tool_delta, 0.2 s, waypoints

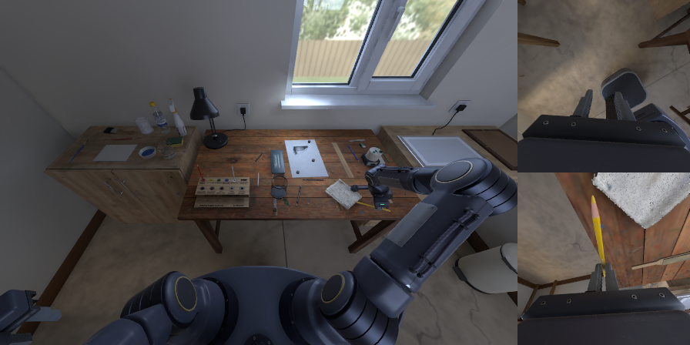R 551 704 389, 45 89 -10, 23 -1 97, 6. L -472 497 -16, 0 100 0, 65 0 76, 40. Base. Head 0 50. Camera 780, 0 77 64, 100 0 0

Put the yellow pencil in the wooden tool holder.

R577456426513522532494 L500500500500500500500 B500500500
